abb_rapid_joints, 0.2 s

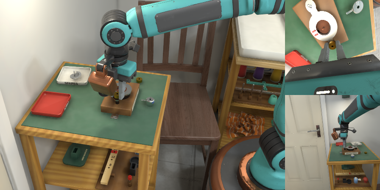R joints -6 3 102 0 75 -62, 681 62 908, 0 0 -100, -92 38 0, 20. Camera 592 865 1523, 1 -79 -61, -100 -4 3
MoveAbsJ [-5.7,3.2,101.6,0.0,75.0,-61.7], vmax, fine, tool0;
g_MoveTo 20.3;

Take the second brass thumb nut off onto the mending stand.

MoveAbsJ [-5.7,3.2,101.5,0.0,75.2,-93.7], vmax, fine, tool0;
g_MoveTo 0.0;
